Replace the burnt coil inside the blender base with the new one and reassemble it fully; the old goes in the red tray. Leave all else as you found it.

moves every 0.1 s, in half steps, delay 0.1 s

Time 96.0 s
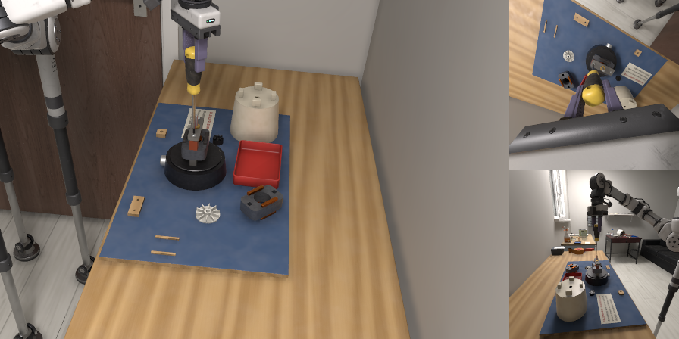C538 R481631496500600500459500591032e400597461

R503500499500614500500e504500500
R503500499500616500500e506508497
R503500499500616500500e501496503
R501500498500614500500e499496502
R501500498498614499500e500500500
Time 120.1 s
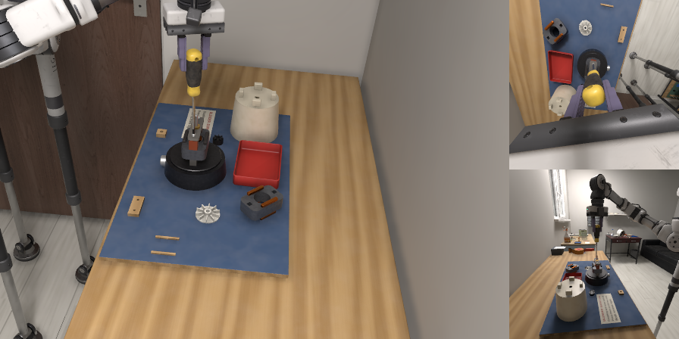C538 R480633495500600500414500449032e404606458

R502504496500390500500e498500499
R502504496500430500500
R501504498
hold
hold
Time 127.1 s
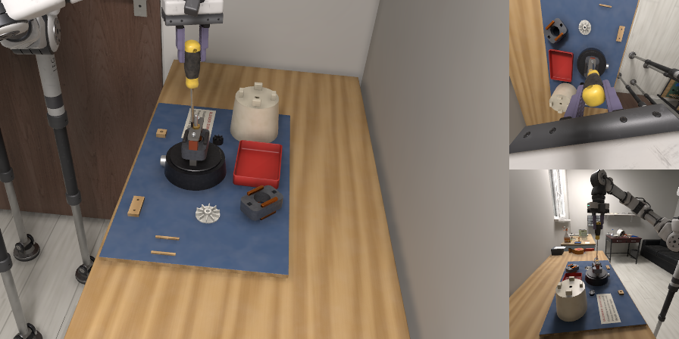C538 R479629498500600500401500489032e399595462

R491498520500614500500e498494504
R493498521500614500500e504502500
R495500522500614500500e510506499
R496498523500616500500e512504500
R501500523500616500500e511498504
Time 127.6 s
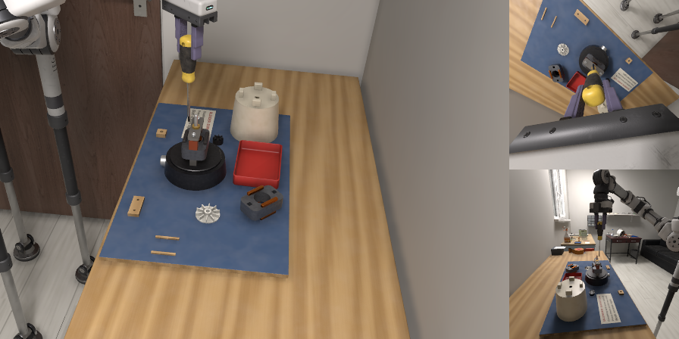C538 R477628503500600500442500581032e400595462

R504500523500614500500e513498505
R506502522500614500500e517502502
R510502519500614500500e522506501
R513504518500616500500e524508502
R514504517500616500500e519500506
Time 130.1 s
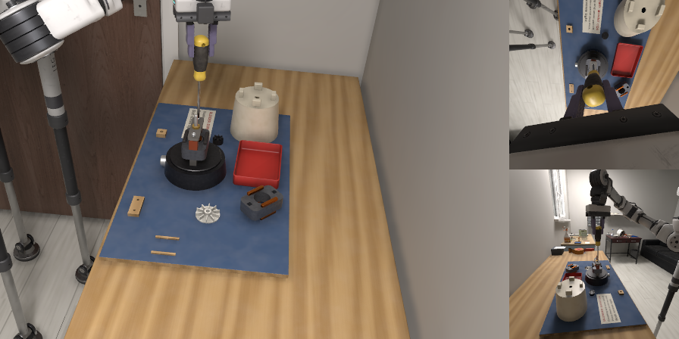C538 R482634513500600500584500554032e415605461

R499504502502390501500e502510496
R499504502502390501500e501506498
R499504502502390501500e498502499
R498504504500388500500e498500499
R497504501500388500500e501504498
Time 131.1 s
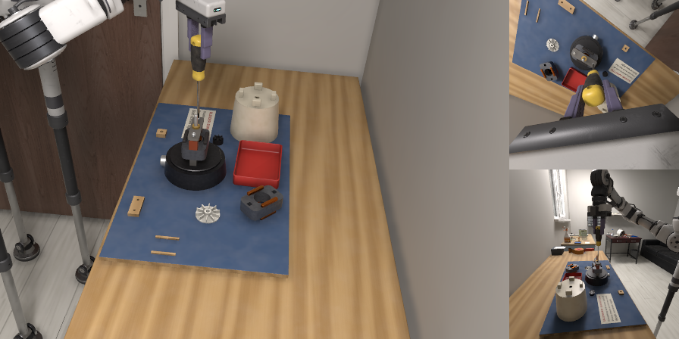C538 R481633514500600500415500552032e414605461

R499504497500390500500e496502498
R499504497500388500500e496500498
R499504497500390500500e499506497
R499504497500390500500e496500498
R499504497500390500500e499504497
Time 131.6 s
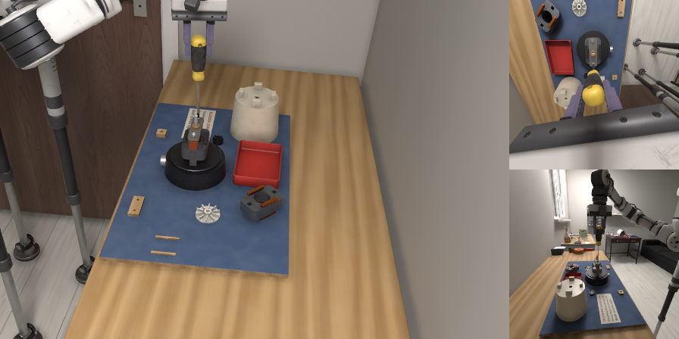C538 R481633514500600500406500465032e414606461

R502504496500390500500e499504497
R502504496500388500500e498500499
R502504496500396500500e500502500
R501504498500434500500
hold
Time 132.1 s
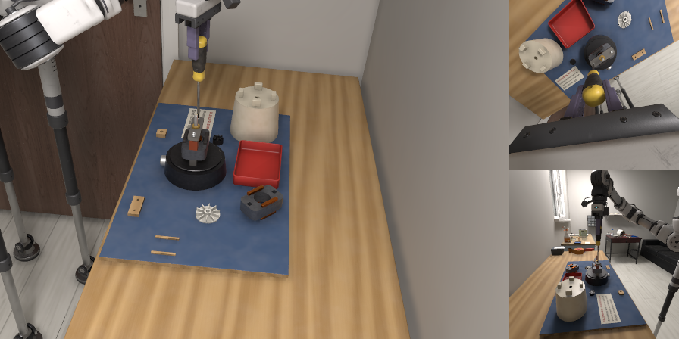C538 R481633513500600500467500405032e414607461

hold
hold
R500496500500502500500
R500488500500514500500
R500486500500552500500
R499492502498592499500e472448514
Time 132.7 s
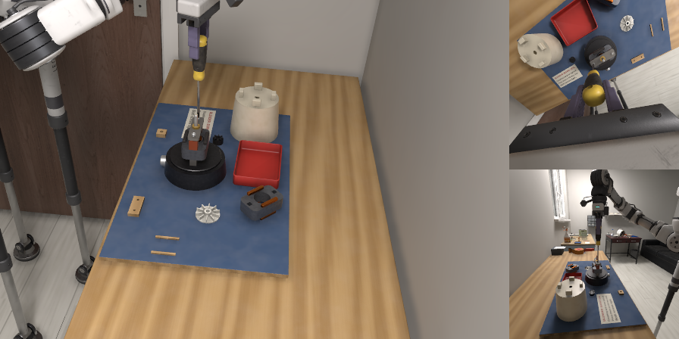C538 R481632513500600500461500408032e413604461

R499498502498612499500e465440518
R501500503500614500500e481468510
R501500503501614498500e495492504
R501500503500614500500e503502499
R501498503500616500500e503502499
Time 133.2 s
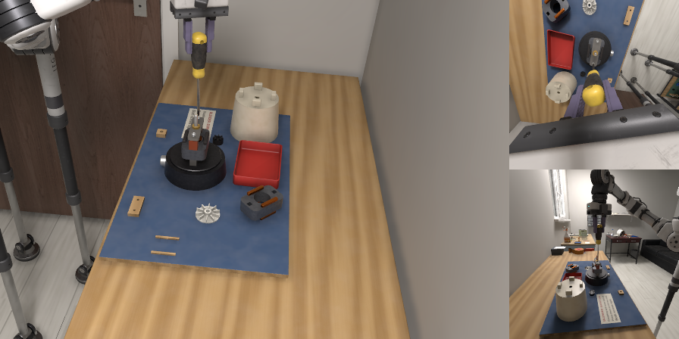C538 R481632514500600500401500485032e409596464

R502498501500616500500e505506498
R503500499498614499500e504504500
R504500502498614499500e501496503
R504500502500616500500e502498501
R502500501500616500500e503502499
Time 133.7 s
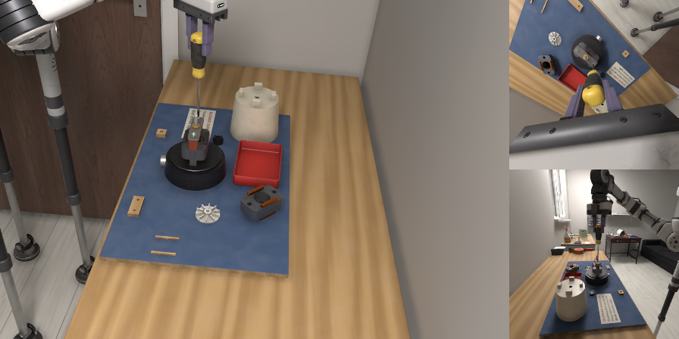C538 R482632514500600500448500585032e410596464

R501500498500614500500e500498500
R501500498500614500500e499498502
R501498498500616500500e503504499
R503500499498616499500e502500501
R502500496498616499500e499496502
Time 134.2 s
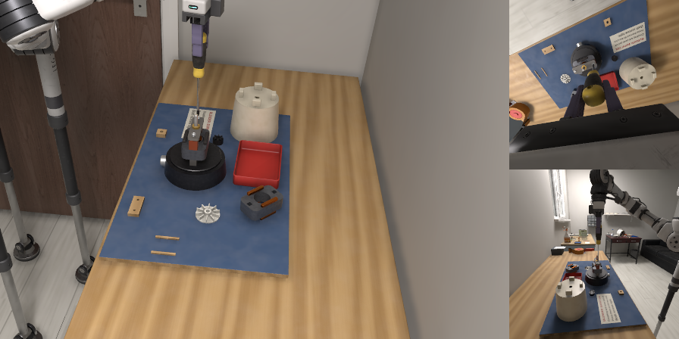C538 R482632514500600500540500592032e410597464

R499500497500614500500e501504498
R499498497500614500500e501504498
R499500497500616500500e496494503
R499500497500616500500e496494503
R498500499500608500500e494490503
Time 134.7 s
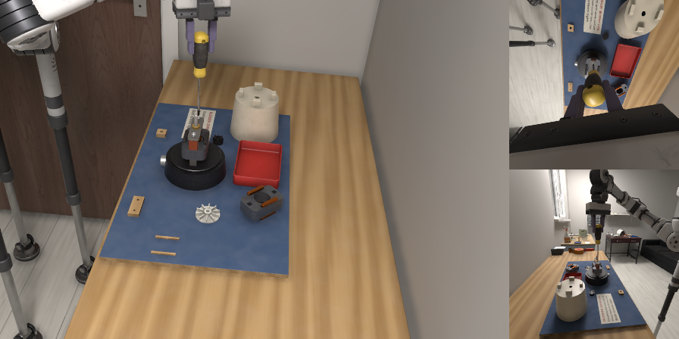C538 R482632513500600500600500510032e409596464

R498508499500568500500
R500516500500516500500
R502512501500454500500
R502506501500408500500
R502504501502386501500e524544486
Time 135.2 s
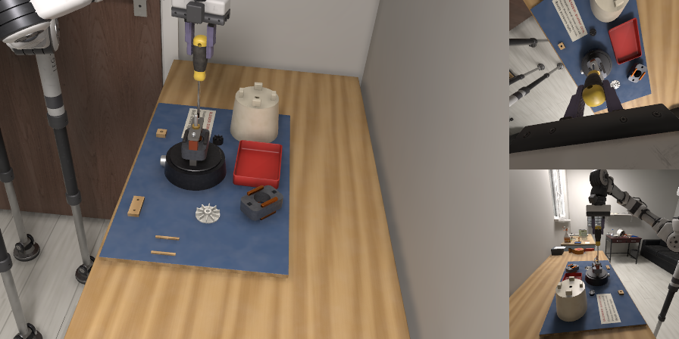C538 R482633513500600500600500493032e411599463

R501504503502380501500
R501504503500378500500e517528493
R501504503500378500500e514522496
R499504502502380501500e504508497
R499504502502380501500e498500499
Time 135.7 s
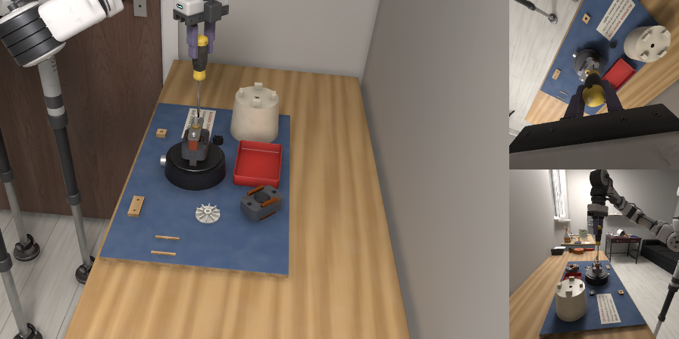C538 R482633514500600500553500585032e415606461

R499504502500380500500e498500499
R497504501500380500500e498502499
R497504501500378500500e499506497
R497504501500378500500e501506498
R498504499499380502500e498500499
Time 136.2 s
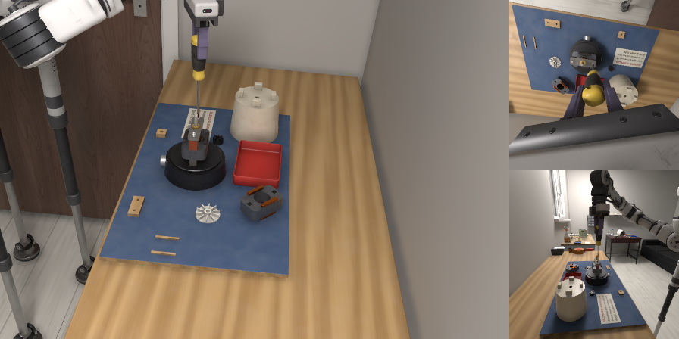C538 R481633514500600500448500586032e415606461

R498504499500380500500e494496499
R497504496500378500500e496502498
R499504497500378500500e496502498
R500504496500380500500e496496500
R500504496500380500500e501506498
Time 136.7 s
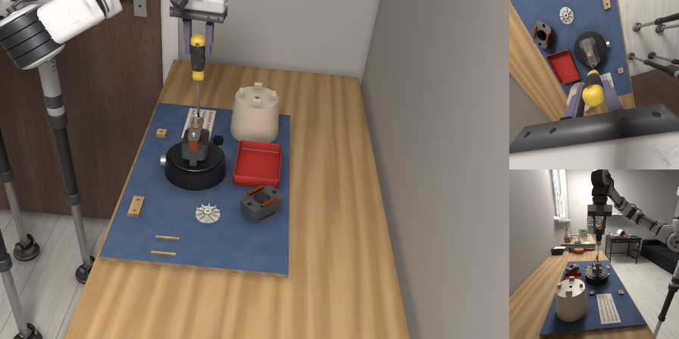C538 R481633514500600500400500493032e414605461

R500504496500378500500e501506498
R502504496500378500500e497498501
R502504496500380500500e498500499
R501504498500388500500e498500499
R501504498500428500500e497496501
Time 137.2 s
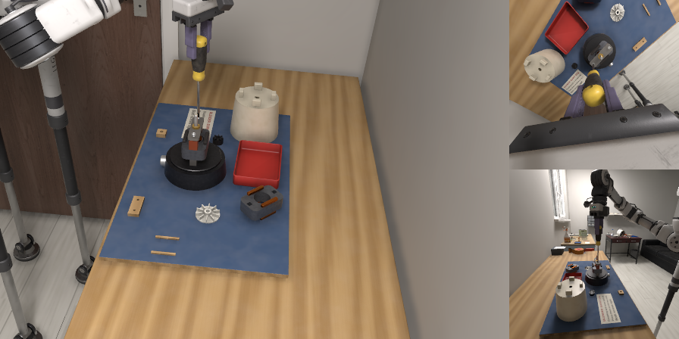C538 R481633513500600500459500409032e414606461

R500504500500472500500
hold
hold
R502496501500502500500
R502488501500512500500
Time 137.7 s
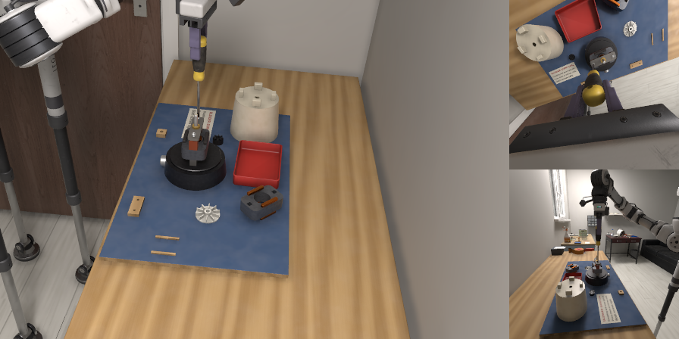C538 R481633513500600500480500402032e413605461

R500486500500552500500
R497492501500592500500
R499498502498610499500
R501500503498614499500e484470509
R501500503501616498500e497496501
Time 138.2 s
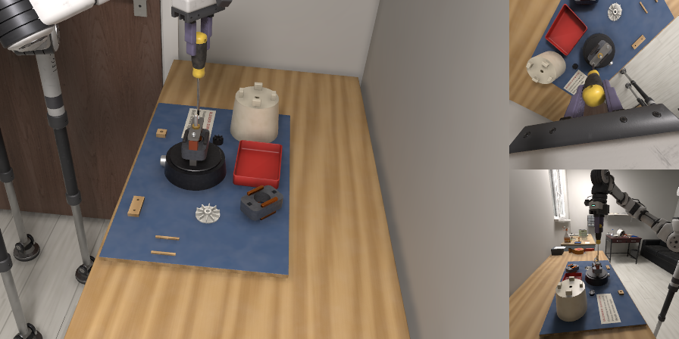C538 R481631513500600500423500436032e409596464

R502500501501616498500e504506497
R502500501500614500500e501498503
R501498503500614500500e501496503
R501500503500614500500e504502500
R502500501500616500500e508510498
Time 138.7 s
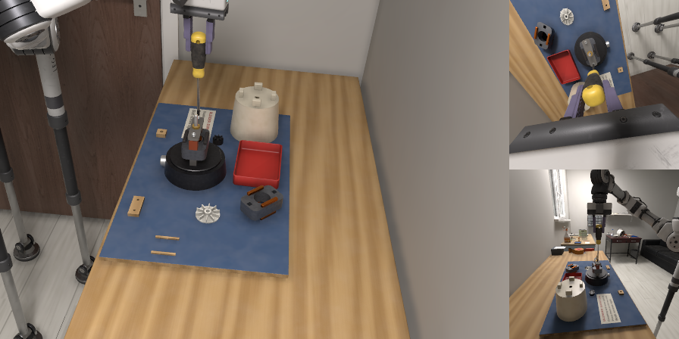C538 R481631514500600500407500537032e409596464

R503500499500616500500e504502500
R503498499498614499500e502500501
R502498501498614499500e504502500
R502500501500616500500e502500501
R503500499500616500500e499496502
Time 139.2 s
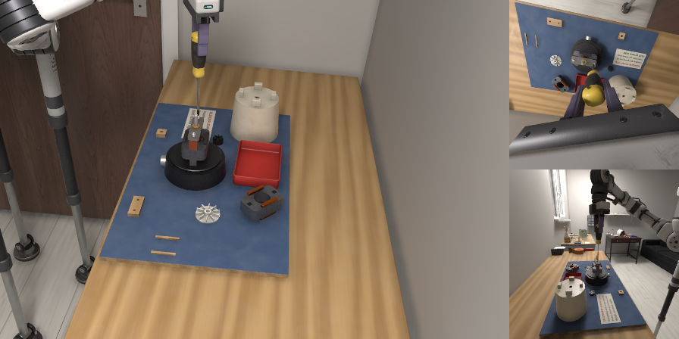C538 R482631514500600500486500599032e410597464

R502500496500616500500e499496502
R501500498500614500500e496494503
R501500498500614500500e497496501
R499500497500616500500e501502498
R499500497500616500500e498500499
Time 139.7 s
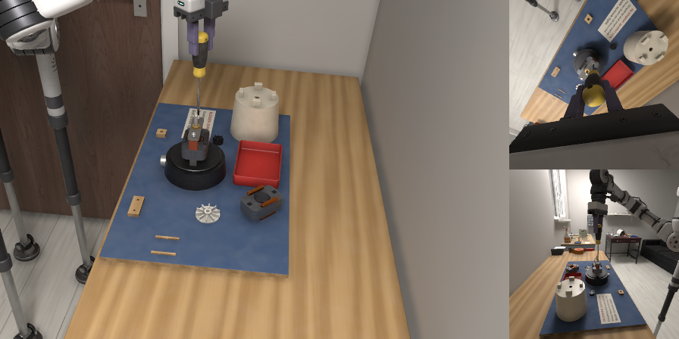C538 R482631513500600500580500560032e410596464

R499500497500614500500e497498501
R499500497500606500500e502508496
R498508499500568500500e506516494
R500516500499518502500e507518492
R502512501499458502500e514524492
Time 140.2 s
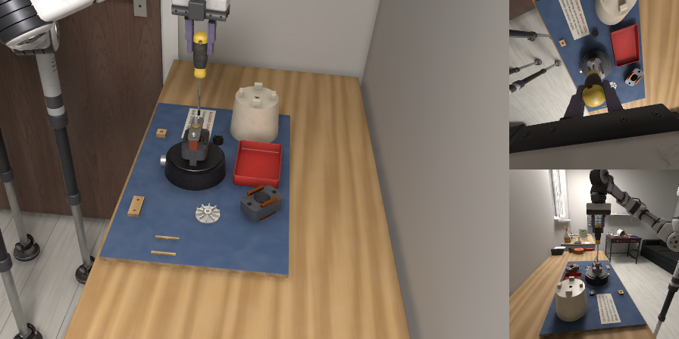C538 R482633513500600500598500482032e410598463

R501506503500410500500e516528491
R501504503500388500500
R501504503502382501500e515528493
R501504503502382501500e514522496
R499504502502382501500e504510497
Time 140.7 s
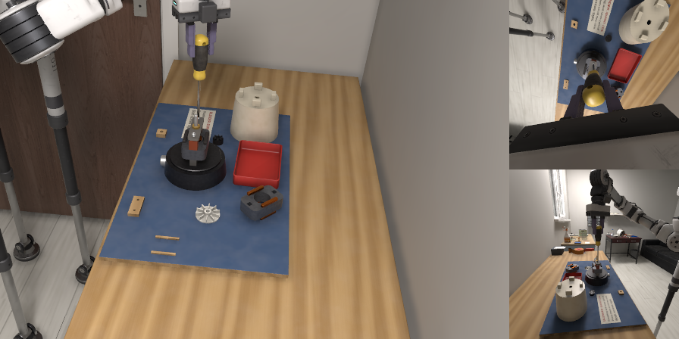C538 R482633513500600500578500562032e415605461

R499504502502382501500e498502499
R499504502502382501500e501504498
R499504502500382500500e501504498
R497504501500382500500e498502499
R497504501502382501500e496502498
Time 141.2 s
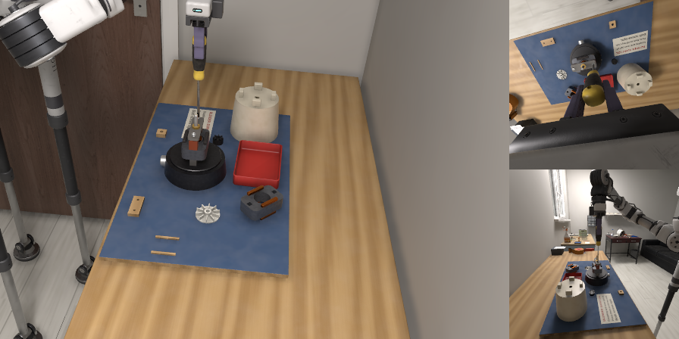C538 R482633514500600500473500596032e415605461

R498504499502382501500e498502499
R498504499500382500500e499504497
R498504499500384500500e496502498
R499504497500382500500e493492501
R499504497500382500500e499506497
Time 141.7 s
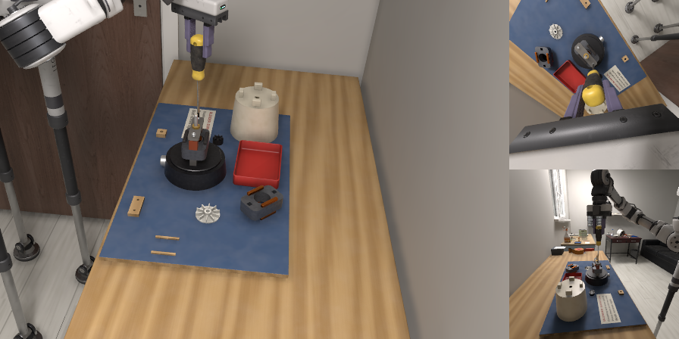C538 R481633514500600500406500533032e414605461

R499504497500382500500e499506497
R499504497500382500500e496498500
R500504496500382500500e496500498
R500504496500382500500e498500499
R502504496500382500500e501504498
